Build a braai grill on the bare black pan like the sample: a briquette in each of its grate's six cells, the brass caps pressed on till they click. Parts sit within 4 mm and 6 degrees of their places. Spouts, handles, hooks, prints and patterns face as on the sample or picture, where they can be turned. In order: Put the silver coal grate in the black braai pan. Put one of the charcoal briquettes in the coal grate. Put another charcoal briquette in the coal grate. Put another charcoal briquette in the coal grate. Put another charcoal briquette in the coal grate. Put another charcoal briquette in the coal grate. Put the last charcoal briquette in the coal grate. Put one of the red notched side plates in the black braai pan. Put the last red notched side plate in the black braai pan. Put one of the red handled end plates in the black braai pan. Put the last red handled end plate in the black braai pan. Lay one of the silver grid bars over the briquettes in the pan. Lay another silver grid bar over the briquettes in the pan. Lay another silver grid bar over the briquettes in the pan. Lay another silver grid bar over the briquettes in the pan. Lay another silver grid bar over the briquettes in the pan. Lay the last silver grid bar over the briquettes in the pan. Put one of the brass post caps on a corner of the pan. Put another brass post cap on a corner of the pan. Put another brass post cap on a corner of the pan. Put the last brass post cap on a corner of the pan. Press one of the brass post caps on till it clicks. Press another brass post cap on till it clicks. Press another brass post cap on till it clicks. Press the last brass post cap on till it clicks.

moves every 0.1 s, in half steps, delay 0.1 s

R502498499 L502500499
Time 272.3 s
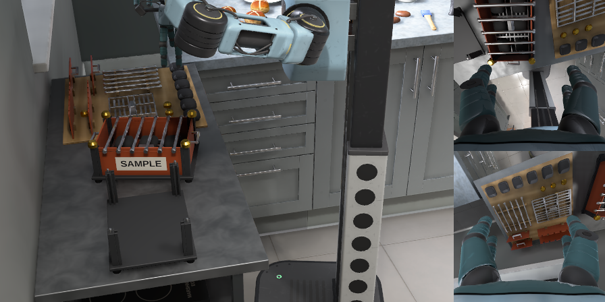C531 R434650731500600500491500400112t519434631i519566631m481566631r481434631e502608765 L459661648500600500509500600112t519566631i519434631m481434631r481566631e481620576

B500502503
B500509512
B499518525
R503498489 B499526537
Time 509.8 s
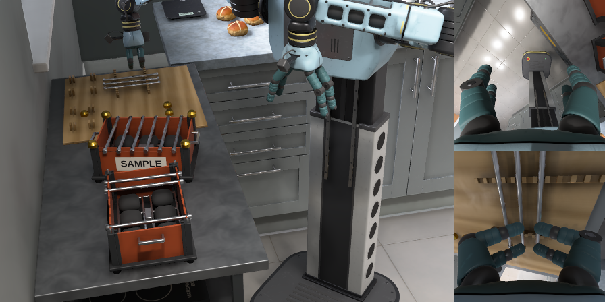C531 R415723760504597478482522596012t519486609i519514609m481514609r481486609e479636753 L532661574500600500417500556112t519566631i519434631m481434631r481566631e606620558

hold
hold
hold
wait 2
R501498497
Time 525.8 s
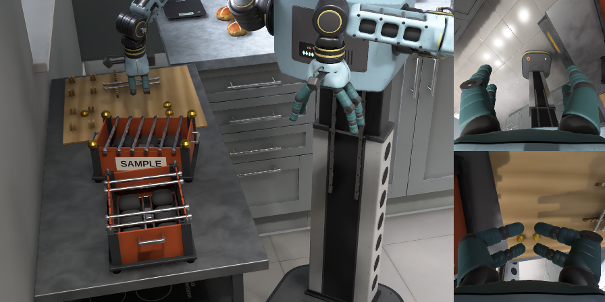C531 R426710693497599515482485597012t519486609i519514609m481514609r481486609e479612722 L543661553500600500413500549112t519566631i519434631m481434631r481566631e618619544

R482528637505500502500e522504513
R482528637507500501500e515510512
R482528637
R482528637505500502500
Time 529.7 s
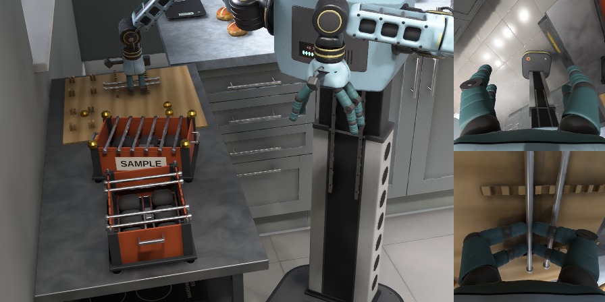C531 R415733746496598521482478596004t519490610i519511610m481510610r481490610e475629726 L543661553500600500413500549112t519566631i519434631m481434631r481566631e618619544

Rt500506494i500489491m500489491r500510491
Rt500509490i500483484m500482485r500515485
Rt500510491i500483485m500483485r500516485
R502488499m500484486r500515486
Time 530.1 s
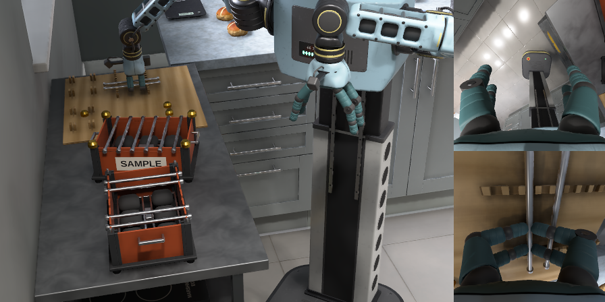C531 R415733746496598521482478596001t519492607i519509608m481509608r481492608e475629726 L543661553500600500413500549112t519566631i519434631m481434631r481566631e618619544

R503472496t500507496i500487491m500487490r500513489
R505458479t500508495i500487490m500487489r500513489
R510452454t500508494e521462501
R516452422497500499500e520460499
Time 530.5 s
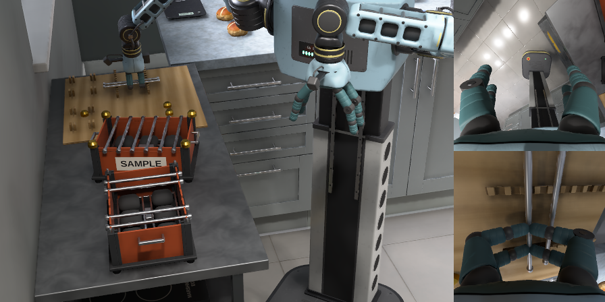C531 R415728744496598521482478596000t519493607i519507607m481507607r481493607e477625726 L543661553500600500413500549112t519566631i519434631m481434631r481566631e618619544

R522454394
R525456377495500498500
R525456368
R525456364493502499500e503470489
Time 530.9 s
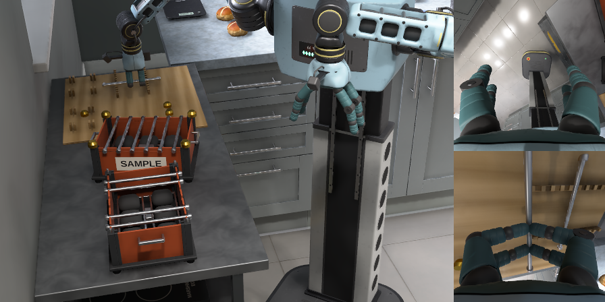C531 R418721727496598520482480596000t519493607i519507607m481507607r481493607e479617724 L543661553500600500413500549112t519566631i519434631m481434631r481566631e618619544

R527456365e503478492
R527456365493500499500
R527456365
R526456366493500499500
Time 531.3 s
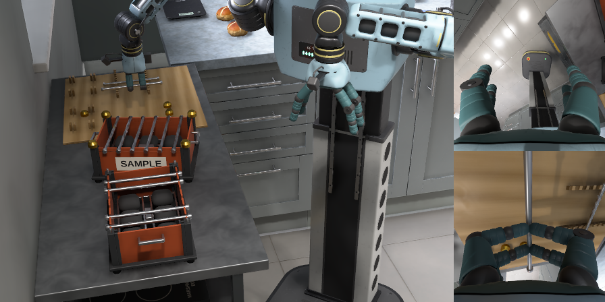C531 R422714704496598517482482597000t519493607i519507607m481507607r481493607e478613723 L543661553500600500413500549112t519566631i519434631m481434631r481566631e618619544

R525456364
R525456364493500499500
R526454363e460518484
R528456362495500498500
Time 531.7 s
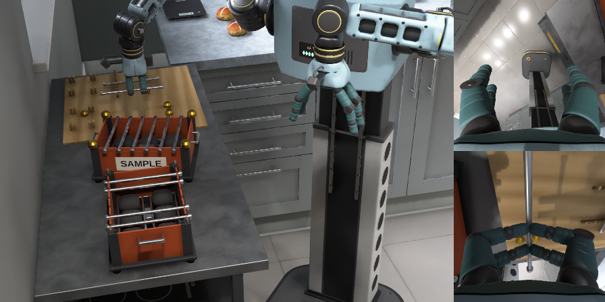C531 R425708685497599515482484597000t519493607i519507607m481507607r481493607e475613720 L543661553500600500413500549112t519566631i519434631m481434631r481566631e618619544

R528458362495502498500
R526464363493502499500
R526472361493500499500
R527478360493500499500
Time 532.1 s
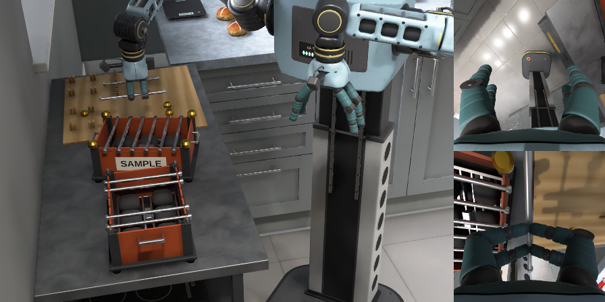C531 R430701662497599513482487598000t519493607i519507607m481507607r481493607e466618716 L543661553500600500413500549112t519566631i519434631m481434631r481566631e618619544

R527486360493500499500
R529494359
R529500359493500499500
R528506358
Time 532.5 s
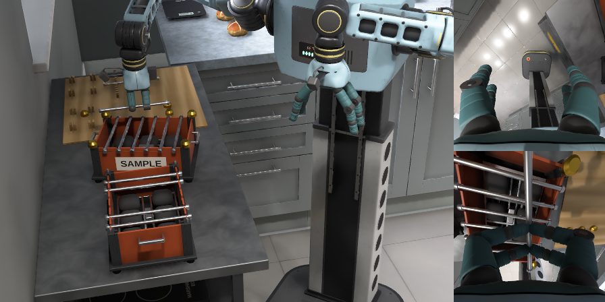C531 R434698638498599510482490598000t519493607i519507607m481507607r481493607e453628706 L543661553500600500413500549112t519566631i519434631m481434631r481566631e618619544

R526510358493500499500
R527512360
R529512359494502501500e475590367
R529510359494500501500
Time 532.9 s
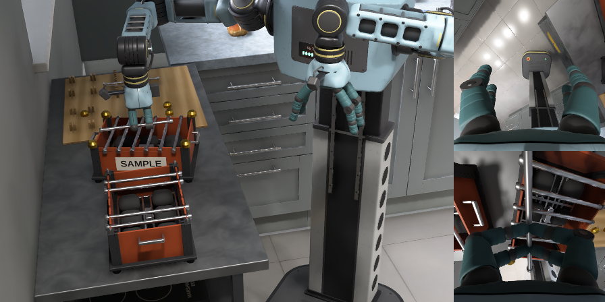C531 R437700614499600507482493598000t519493607i519507607m481507607r481493607e443647687 L543661553500600500413500549112t519566631i519434631m481434631r481566631e618619544

R529510359494500501500
R529510359494500501500
R529512359494500501500
R527512360494500501500
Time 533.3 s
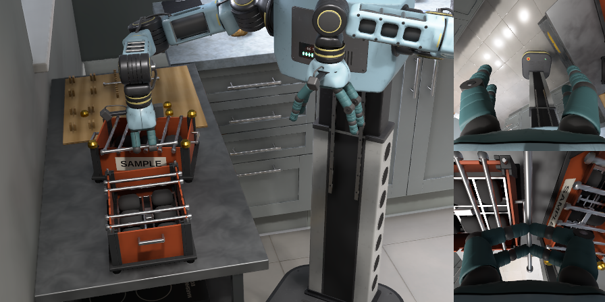C531 R442702591500600505483495598000t519493607i519507607m481507607r481493607e442658664 L543661553500600500413500549112t519566631i519434631m481434631r481566631e618619544

R527512360494500501500
R524512367
R523512378493498504500
R518514403
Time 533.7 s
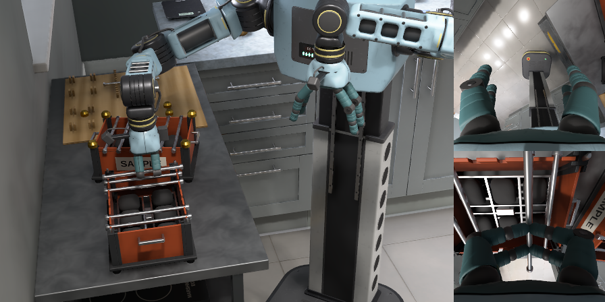C531 R447705564501600503483497599000t519493607i519507607m481507607r481493607e450661637 L543661553500600500413500549112t519566631i519434631m481434631r481566631e618619544

R512520435
R505522466496500502500
hold
hold
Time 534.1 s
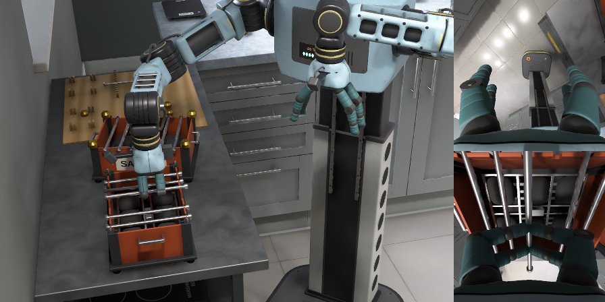C531 R449708553500600501482499598000t519493607i519507607m481507607r481493607e454661629 L544661553500600500413500549112t519566631i519434631m481434631r481566631e618619544

hold
R499500503498500501500
hold
hold
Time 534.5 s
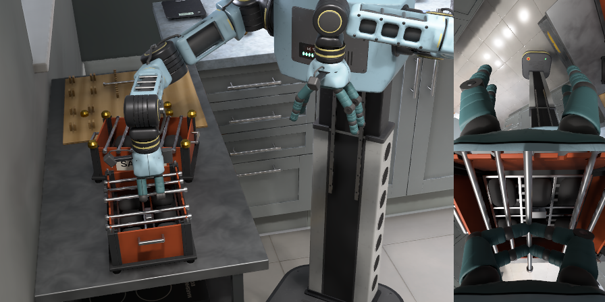C531 R449709553500600500483500598000t519493607i519507607m481507607r481493607e454661629 L544661553500600500413500549112t519566631i519434631m481434631r481566631e618619544

R499506503
R497514504
R497520504500502500500
R499522503
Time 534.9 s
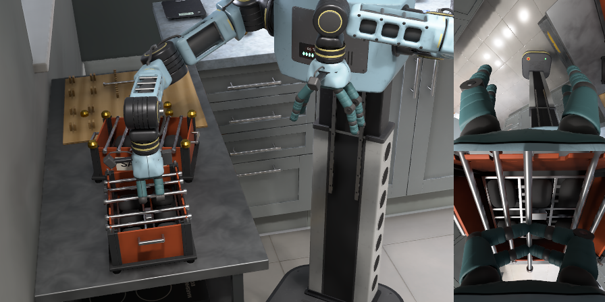C531 R448710553500600500483500598000t519493607i519507607m481507607r481493607e454661630 L544661553500600500413500549112t519566631i519434631m481434631r481566631e618619544

R502522504
R502518504
R502512504
hold
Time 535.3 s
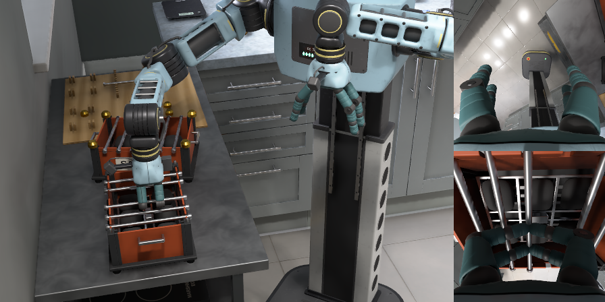C531 R448714553500600500483500599000t519493607i519507607m481507607r481493607e454663630 L544661553500600500413500549112t519566631i519434631m481434631r481566631e618619544

hold
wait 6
Rt500504497i500493495m500493496r500507495
Rt500501500i500501500m500499500r500499500
Rt500498500i500502500m500502500r500498500
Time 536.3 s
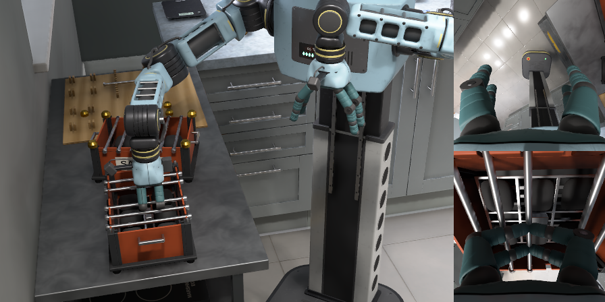C531 R448714553500600500483500599000t519493607i519507607m481507607r481493607e454663630 L544661553500600500413500549112t519566631i519434631m481434631r481566631e618619544

Rt500496500i500504500m500504500r500496500
Rt500495500i500504500m500504500r500496500
Rm500504500
Ri500502500r500498500
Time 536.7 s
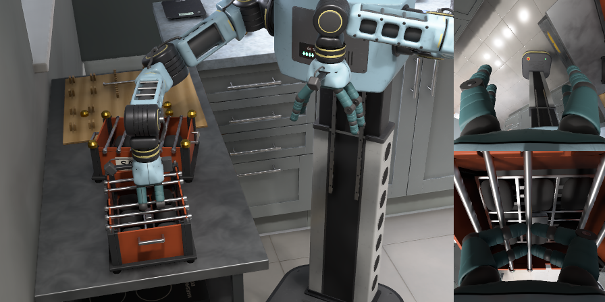C531 R448714553500600500483500599005t519489607i519510607m481510607r481490607e454663630 L544661553500600500413500549112t519566631i519434631m481434631r481566631e618619544

Rt500499501i500502501m500502501r500498501
R502488504t500499501i500502501m500502501r500498501
R501472506t500499501i500502501
R498460519i500502501m500501501
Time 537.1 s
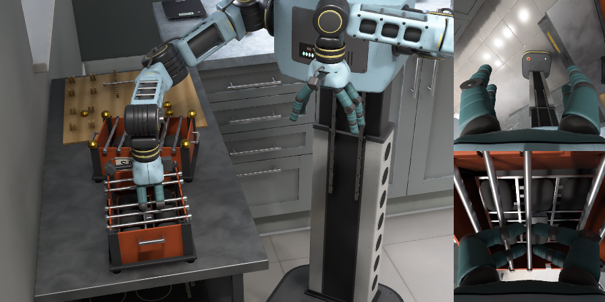C531 R448713554500600500483500599010t519487608i519513608m481513608r481487608e454662630 L544661553500600500413500549112t519566631i519434631m481434631r481566631e618619544

R496460540m500501501r500499501
R490470573
R485478602
R481484626
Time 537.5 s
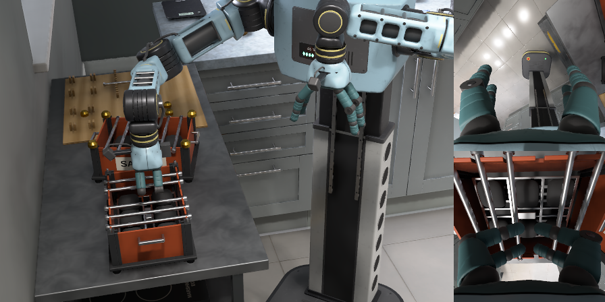C531 R447708561499600500483500599011t519486609i519514609m481514609r481486609e451662635 L544661553500600500413500549112t519566631i519434631m481434631r481566631e618619544

R481486638
R480486641
R480486641
R481486642
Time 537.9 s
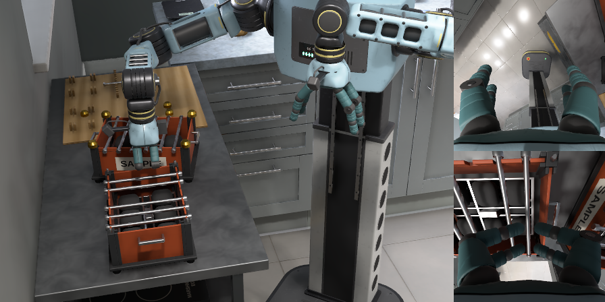C531 R443705585499600499483501599012t519486609i519514609m481514609r481486609e442659662 L543661553500600500413500549112t519566631i519434631m481434631r481566631e618619544

R481486642502498499500
R481486642
R481486642
R481486642
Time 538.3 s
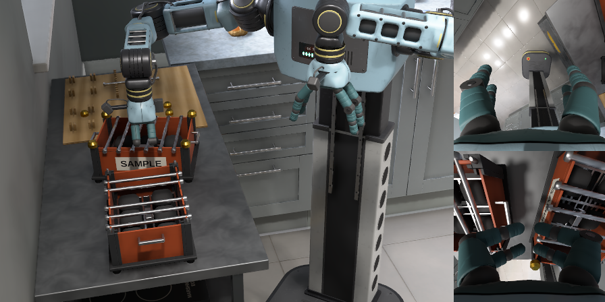C531 R439703609499600499483501598012t519486609i519514609m481514609r481486609e442648686 L543661553500600500413500549112t519566631i519434631m481434631r481566631e618619544

R480486641
R482486640
R483488641
R483490641
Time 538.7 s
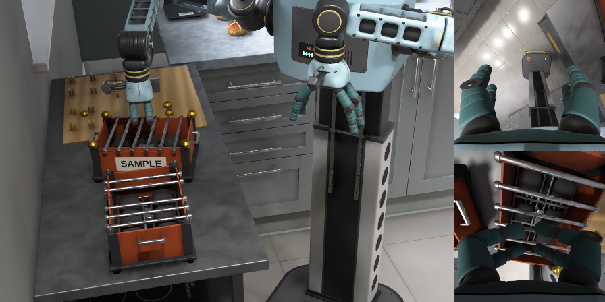C531 R436702629499600499482501598012t519486609i519514609m481514609r481486609e449633701 L543661553500600500413500549112t519566631i519434631m481434631r481566631e618619544

R481494642502500499500
R480498641
R480504641e585450551
R482510640502500499500e576466544
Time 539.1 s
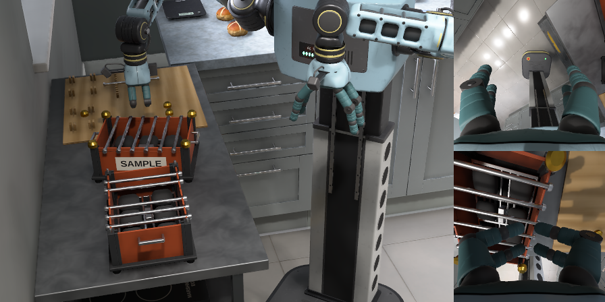C531 R432701655499600499482501598012t519486609i519514609m481514609r481486609e467615716 L543661553500600500413500549112t519566631i519434631m481434631r481566631e618619544

R482516640e568478537
R481522638e560484530
R482526637e554492526
R482528637
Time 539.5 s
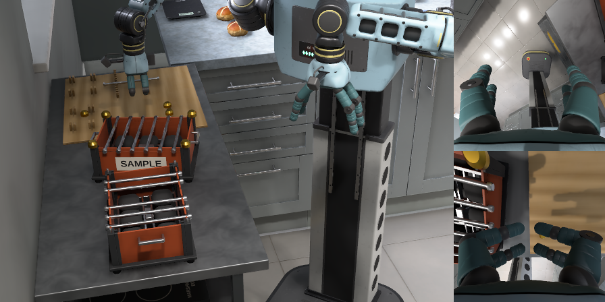C531 R428704675500600499482501598012t519486609i519514609m481514609r481486609e476612721 L543661553500600500413500549112t519566631i519434631m481434631r481566631e618619544

R482528637
R482530637
R482530637
R482528637
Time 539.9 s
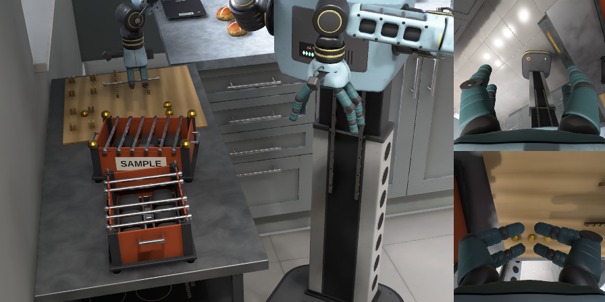C531 R425709698500600499482501598012t519486609i519514609m481514609r481486609e483612724 L543661553500600500413500549112t519566631i519434631m481434631r481566631e618619544

R481528638503498501500e511530517
R480528636e505540518
R482530635e499546516
R482530635e491550513
